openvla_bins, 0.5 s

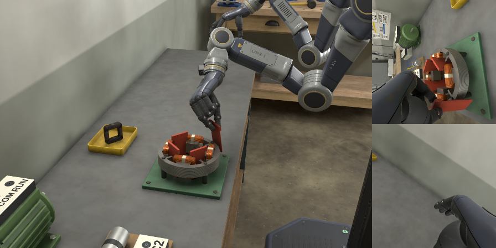R 160 -332 1509, -18 93 31, -98 -19 0, 96, tips 15 -12 123, 21 106 124, 4 106 125, -13 107 122, -28 104 102. L 76 3 1031, 39 92 -5, 84 -33 43, 0, tips 15 -37 124, 17 -53 125, 7 -43 69, -10 -40 61, -21 -40 55. Base. Camera 1394, 1 -89 -46

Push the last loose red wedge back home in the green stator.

128 128 128 128 128 128 255 128 128 128 128 128 128 128 128 128 128 128 128 128 128 128 114 92 100 114 119 148 1 128 128 128 128 128 128 128 128 124 128 128 126 128 128 126 128 128 128
